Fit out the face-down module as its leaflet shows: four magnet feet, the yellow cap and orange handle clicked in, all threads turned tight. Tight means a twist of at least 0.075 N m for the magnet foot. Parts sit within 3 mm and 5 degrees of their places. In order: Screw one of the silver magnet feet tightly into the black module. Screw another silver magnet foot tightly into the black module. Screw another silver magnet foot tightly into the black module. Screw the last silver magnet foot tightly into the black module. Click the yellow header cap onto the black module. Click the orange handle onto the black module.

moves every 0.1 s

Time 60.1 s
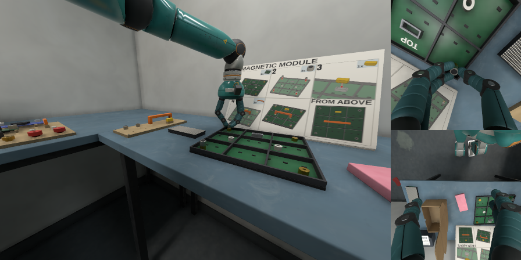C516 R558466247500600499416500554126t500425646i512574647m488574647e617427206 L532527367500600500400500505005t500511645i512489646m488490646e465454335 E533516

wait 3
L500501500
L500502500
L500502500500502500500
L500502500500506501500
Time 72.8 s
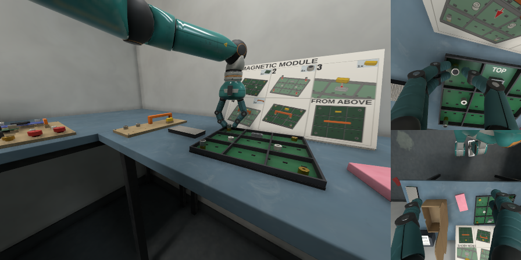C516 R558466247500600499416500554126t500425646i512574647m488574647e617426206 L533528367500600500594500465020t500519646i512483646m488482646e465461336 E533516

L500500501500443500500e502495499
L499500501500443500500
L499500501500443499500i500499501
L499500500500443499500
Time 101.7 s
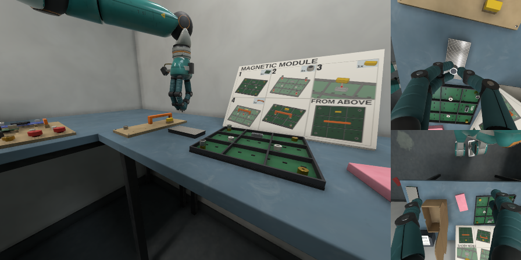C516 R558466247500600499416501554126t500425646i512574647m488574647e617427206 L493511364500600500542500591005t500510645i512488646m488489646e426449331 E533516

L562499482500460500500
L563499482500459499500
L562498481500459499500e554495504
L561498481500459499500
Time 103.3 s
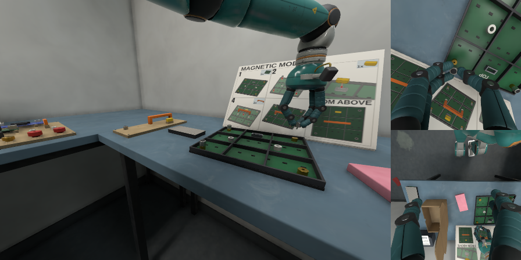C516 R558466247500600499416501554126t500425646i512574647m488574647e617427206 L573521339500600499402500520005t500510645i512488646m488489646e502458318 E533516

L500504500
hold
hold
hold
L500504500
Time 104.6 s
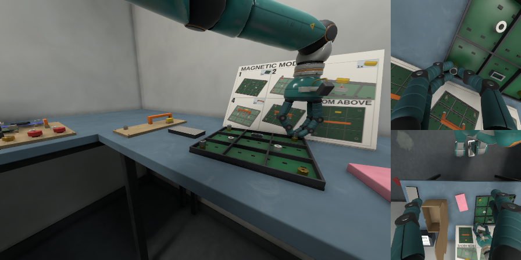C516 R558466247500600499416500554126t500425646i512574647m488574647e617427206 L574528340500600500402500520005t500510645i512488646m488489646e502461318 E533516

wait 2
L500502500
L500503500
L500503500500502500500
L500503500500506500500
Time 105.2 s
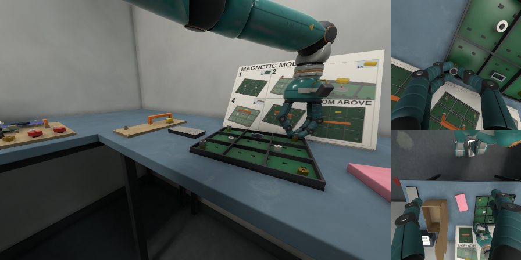C516 R558466247500600499416500554126t500425646i512574647m488574647e617427206 L574528340500600500402500521005t500511645i512488646m488490646e502461319 E533516

L500503500500517501500
L500503501500530501500
L501503501500544501500
L501503501500555501500
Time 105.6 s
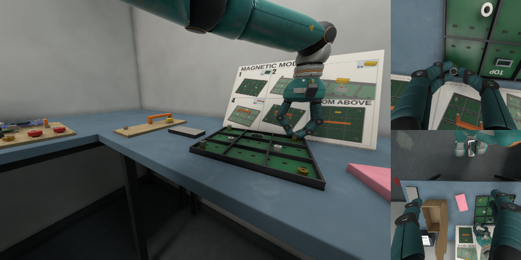C516 R558466247500600499416500554126t500425646i512574647m488574647e617427206 L574528340500600500420500560005t500511645i512488646m488490646e502462318 E533516

L501503501500558501500
L501503501500559501500
L501503500500560501500
L501503500500559501500
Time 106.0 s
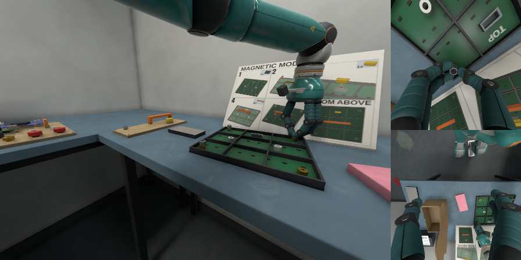C516 R558466247500600499416500554126t500425646i512574647m488574647e617427206 L575528340500600500494500600005t500511645i512488646m488490646e503464318 E533516

L501503500500560501500
L500503500500560501500
L500503500500559500500
L500503500500559500500
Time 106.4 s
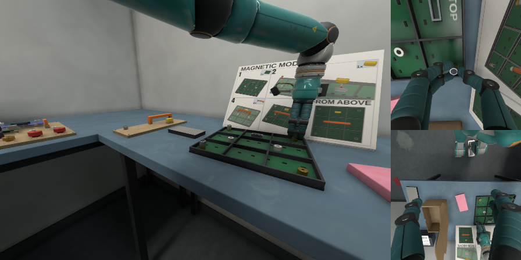C516 R558466247500600499416500554126t500425646i512574647m488574647e617427206 L575528340500600500573500569005t500510645i512488646m488490646e504465317 E533516

L499503499501560501500
L499502499501559501500
L499502500500559501500
L499503500500560501500
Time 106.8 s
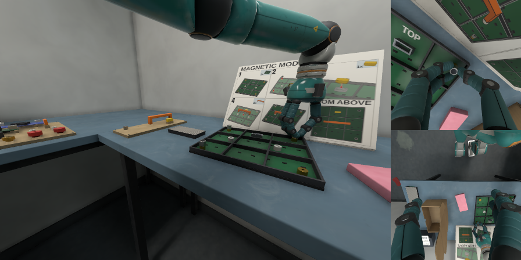C516 R558466247500600499416500554126t500425646i512574647m488574647e617427206 L575528339500600500599500487005t500511645i512488646m488490646e504465317 E533516

L499503500500559500500
L499502500500559500500i500507497m500504499
L498502500500559500500
L498503500500559501500
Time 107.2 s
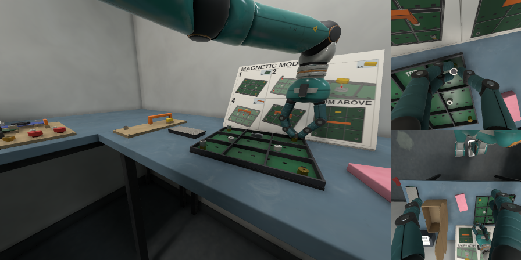C516 R558466247500600499416500554126t500425646i512574647m488574647e618427206 L575528339500600500554500416005t500511645i512488646m488490646e503466318 E533516

L498503500500560501500
L498502500500560500500
L499502500500559500500
L499502501500559501500
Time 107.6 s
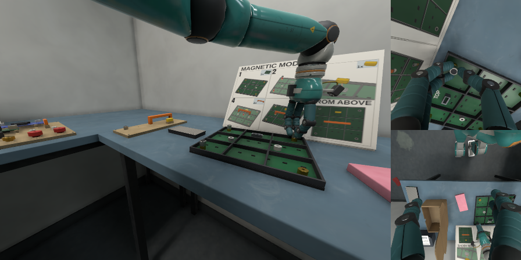C516 R558466247500600499416500554126t500425646i512574647m488574647e618427206 L574528339500600500470500405005t500511645i512488645m488490646e502466319 E533516

L499502501500560501500
L499502501500556500500
L499502500500535500500
hold
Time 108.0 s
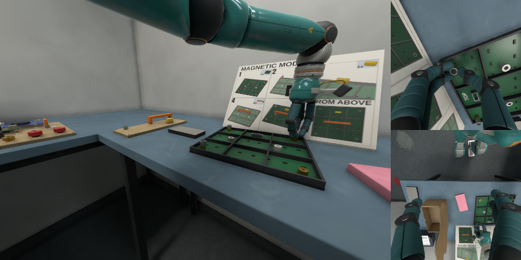C516 R558466247500600499416500554126t500425646i512574647m488574647e617427206 L574528339500600500414501450005t500511645i512488645m488490646e501467320 E533516

hold
hold
L500501499t500496499i500503499m500502500
L500500499t500501500i500501500m500501500
L501499499500495500500t500502500i500499500m500499500
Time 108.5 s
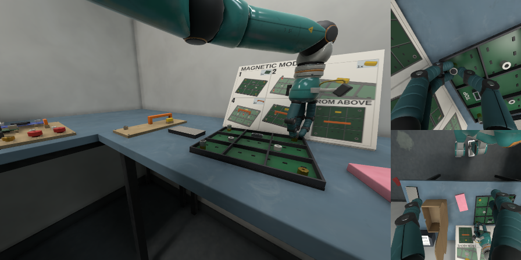C516 R558466247500600499416500554126t500425646i512574647m488574647e617427206 L574528339500600500413500450006t500512645i512487646m488489646e501466320 E533516

L501500499500487500500t500503500i500497500m500497500
L501500499500469500500t500503500i500496500m500496500
L501500500500453500500t500505500i500494500m500494500
L501500500500445500500t500505500m500494500
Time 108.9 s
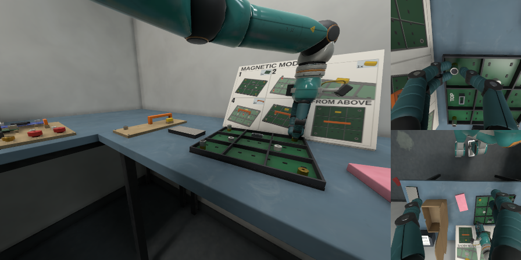C516 R558466247500600499416500554126t500425646i512574647m488574647e617427206 L574528339500600500450500413015t500516645i512483646m488485646e502466319 E533516

L501500500500443499500i500499500m500496500
L502500500500443499500i500500501
L501500501500444500500
L501500500500444500500e503497498
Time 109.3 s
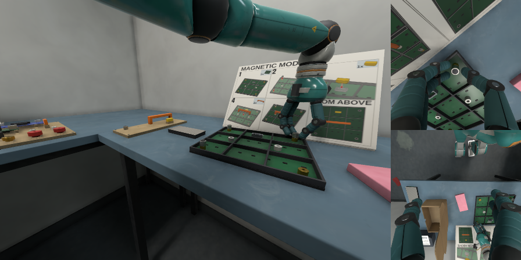C516 R558466247500600499416500554126t500425646i512574647m488574647e617427206 L575528339500600500532500405020t500519645i512482647m488482646e503466318 E533516

L501500501500444499500
L501500501500443499500
L501499501500443499500
L500500501500443500500
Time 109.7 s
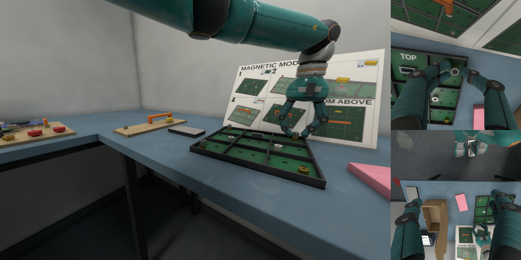C516 R558466247500600499416500554126t500425646i512574647m488574647e617426206 L575527339500600500593500462020t500519645i512482647m488482646e503465318 E533516

L500500501500444500500
L500500501500443500500
L499500501500443499500
L499500501500443499500
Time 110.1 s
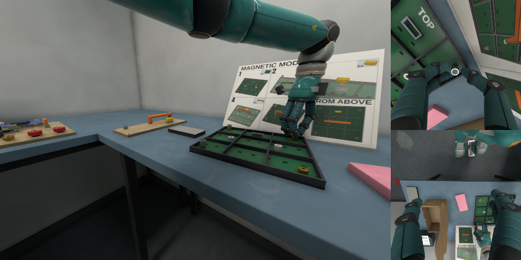C516 R558466247500600499416500554126t500425646i512574647m488574647e617426206 L575527340500600500589500545020t500519645i512482647m488482646e503464318 E533516

L499500501500444500500
L500501500500444500500
L499501500500444500500e500495499
L498500501500443499500
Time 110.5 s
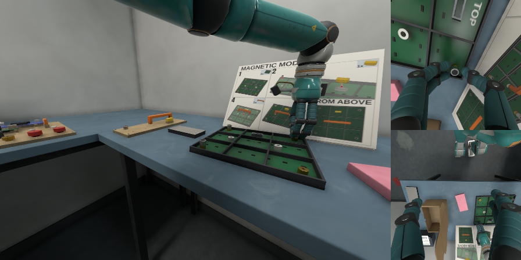C516 R558466247500600499416500554126t500425646i512574647m488574647e617427206 L574528340500600501526500597020t500519645i512482647m488482646e503463318 E533516

L499499501500443499500
L499500499499444500500
L499500499500444500500
L500500499500443500500
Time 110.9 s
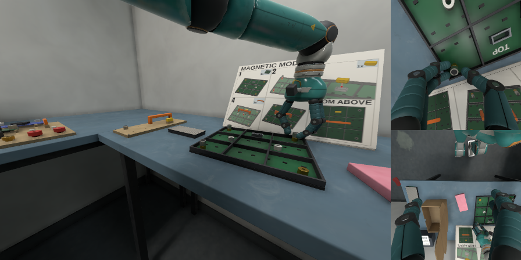C516 R558466247500600499416500554126t500425646i512574647m488574647e617427206 L574528340500600500444499583020t500519645i512482647m488482646e503462318 E533516

L500500499500444499500
L499500499500443499500
L499500499500448500500
L500500500500467500500
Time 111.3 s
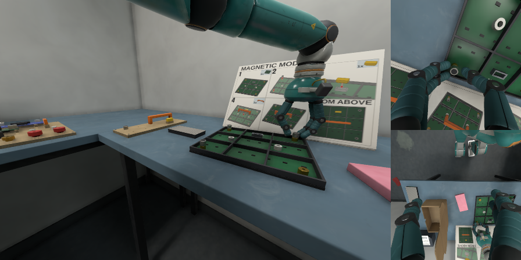C516 R558466247500600499416500554126t500425646i512574647m488574647e617427206 L574528339500600500402500520020t500519645i512482647m488482646e503461318 E533516

L500500500500488500500
hold
hold
Lt500496500i500505500m500504500
Lt500495500
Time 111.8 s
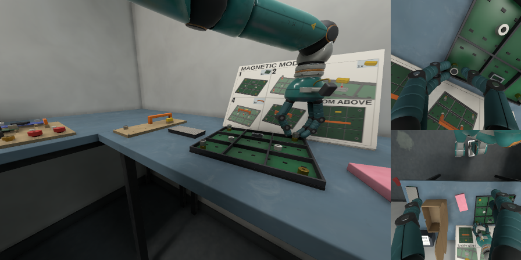C516 R558466247500600499416500554126t500425646i512574647m488574647e617427206 L574528339500600500401500516019t500518645i512483647m488482646e503461318 E533516

Li500506500m500505500
Lt500495500i500505500m500505500
Lt500499500i500501500m500501500
Lt500496498i500504498m500502499
Lt500493497i500506497m500504498
Lt500492497i500507497m500505498
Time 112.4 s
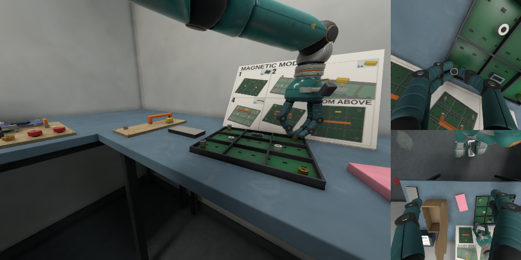C516 R558466247500600499416500554126t500425646i512574647m488574647e617427206 L574528339500600500401500516007t500512645i512488646m488488646e503461318 E533516

L500500500500502500500t500492497i500507497m500505498
L500500500500516500500m500505498
L500500501500533500500t500492497i500508497m500506498
L500500501500545500500
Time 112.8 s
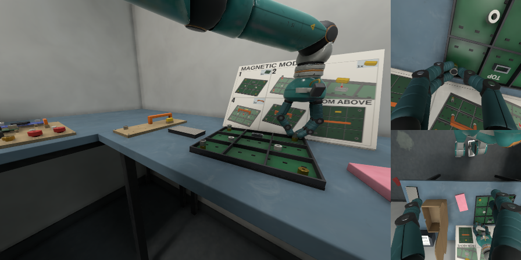C516 R558466247500600499416500554126t500425646i512574647m488574647e617427206 L574528340500600500412500547005t500511645i512489646m488489646e502461318 E533516

L501500501500551500500
L501500502500554501500t500491496m500506498
L501500501500555501500i500508497m500507497
L501500501500555500500t500490495i500509497m500508497
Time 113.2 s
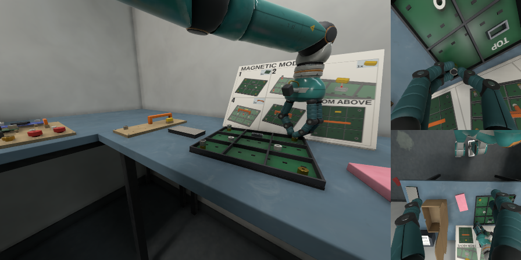C516 R558466247500600499416500554126t500425646i512574647m488574647e617427206 L574528340500600500473500596005t500511645i512490646m488489646e503463318 E533516

L501500500500555500500
L501500500500556501500i500508497
L502500500500556501500t500490496
L502500500500554500500
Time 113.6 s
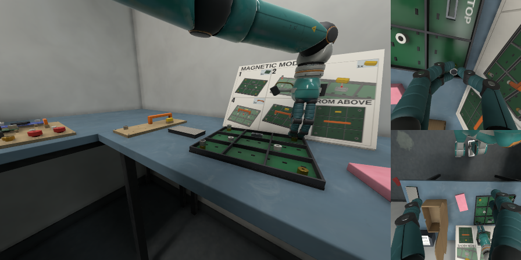C516 R558466247500600499416500554126t500425646i512574647m488574647e617427206 L575528340500600500553500585004t500511644i512490646m488489646e504464317 E533516

L501500499500555500500
L501500499500555500500
L501500499500555500500t500491496i500507498m500507498
L500500499500555500500m500506498
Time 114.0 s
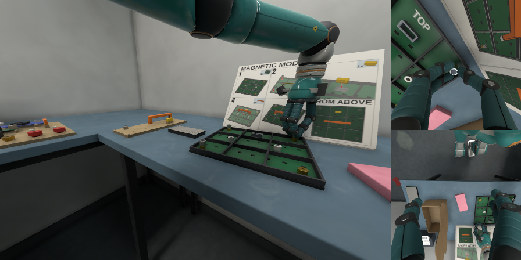C516 R558466247500600499416500554126t500425646i512574647m488574647e617427206 L575528340500600500598500519004t500511645i512490646m488489646e504465317 E533516

L500500499501555500500i500506498
L500501499501555500500t500492497
L500501498500555500500t500493497m500505498
L499501499500554501500i500505498
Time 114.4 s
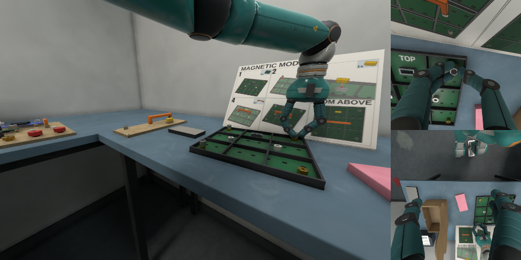C516 R558466247500600499416500554126t500425646i512574647m488574647e617427206 L575528339500600500581500441004t500511645i512490646m488489646e504465318 E533516

L499501499500555501500
L499501499500555500500t500494497m500504498
L499501499499555500500
L499501500500555500500
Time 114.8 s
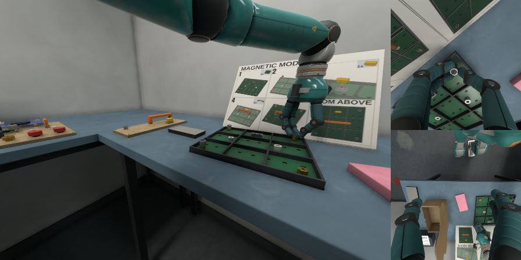C516 R558466247500600499416500554126t500425646i512574647m488574647e618427206 L575528339500600500512500401005t500511645i512490646m488489646e503466318 E533516

L499501500500555501500t500492497m500505498
L499501500500555501500t500491496i500506497m500506498
L499501501500555500500t500490496i500507497
L499501501500555500500m500507498
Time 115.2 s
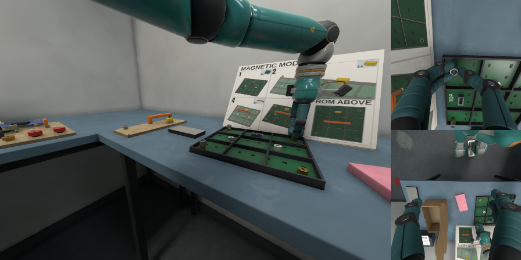C516 R558466247500600499416500554126t500425646i512574647m488574647e617427206 L574528339500600500435500424004t500511645i512490646m488489645e502466319 E533516

L499500501500552500500
L499500501500533501500
L500501500
Lt500492497i500505498m500505498
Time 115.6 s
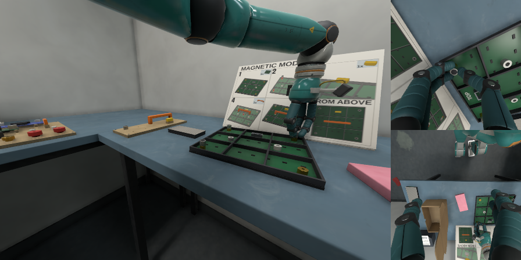C516 R558466247500600499416500554126t500425646i512574647m488574647e617427206 L574528339500600500411500455004t500511645i512490646m488489646e502466319 E533516

Lt500494498i500504499m500504499
Lt500495498i500503499m500503499
L500500500t500498499i500501499m500501499
L500500500500499500500t500501500i500499500m500499500
L500500500500494500500t500502500i500498500m500498500
L501500500500487500500t500503500i500497500m500497500
L501500500500469499500t500504500i500496500m500496500
